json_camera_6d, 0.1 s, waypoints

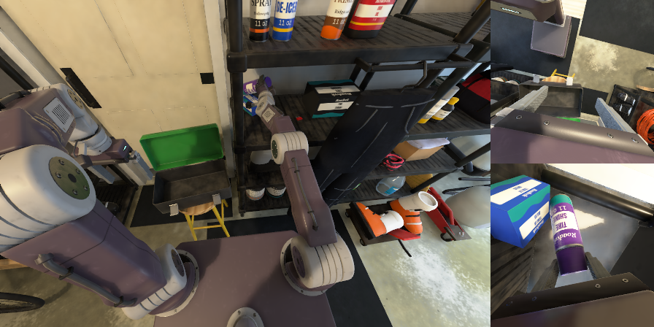R 102 -410 839, 7 -75 65, -54 -58 -61, 59. L -373 44 528, 0 62 79, -99 8 -6, 110. Head -6 52. Camera 1539, 0 -61 -79
{"right": {"position": [0.102, -0.410, 0.839], "rotation": [-0.841, 0.310, 0.443, -0.537, -0.579, -0.613], "gripper": 0.059}, "left": {"position": [-0.373, 0.044, 0.528], "rotation": [0.105, 0.783, -0.613, -0.995, 0.082, -0.064], "gripper": 0.110}, "head": [-0.105, 0.907]}

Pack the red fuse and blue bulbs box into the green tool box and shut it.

{"right": {"position": [0.109, -0.404, 0.832], "rotation": [-0.845, 0.303, 0.441, -0.532, -0.571, -0.625], "gripper": 0.049}, "left": {"position": [-0.372, 0.045, 0.527], "rotation": [0.104, 0.784, -0.612, -0.995, 0.082, -0.065], "gripper": 0.110}, "head": [-0.101, 0.907]}
